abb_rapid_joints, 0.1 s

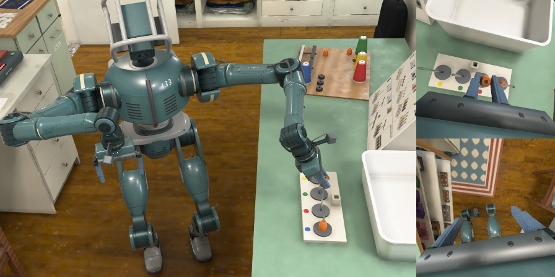R joints 110 41 -89 111 -70 98 -108, 392 -140 209, 0 0 -100, 0 -100 0, 110. L joints 114 52 -118 79 -105 87 95, 557 464 156, 16 48 -86, 94 -34 -1, 24. Torso joints 309. Base. Camera 1465 -52 1168, -76 14 -63, 23 97 -7
T_ROB_R: MoveAbsJ [110.0,40.7,-88.6,111.2,-70.4,97.8,-107.9], vmax, fine, tool0;
T_ROB_R: g_MoveTo 110.0;
T_ROB_L: MoveAbsJ [113.8,52.2,-117.7,79.4,-104.7,87.4,95.0], vmax, fine, tool0;
T_ROB_L: g_MoveTo 23.5;
Set_torso [309.4];
Set_base [0.0,0.0,0.0];

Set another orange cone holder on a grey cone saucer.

T_ROB_L: MoveAbsJ [112.9,52.3,-117.9,79.7,-105.1,86.6,95.8], vmax, fine, tool0;
T_ROB_L: g_MoveTo 1.0;
